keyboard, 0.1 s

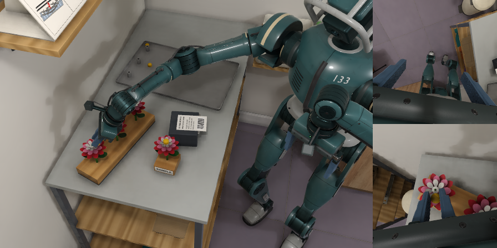R -315 1029 803, -56 83 -5, -11 -1 99, 19. L 307 797 561, 0 100 0, -69 0 73, 110. Base. Camera 1197, 0 76 65, 100 0 0

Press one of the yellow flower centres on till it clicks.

R> a2 x19
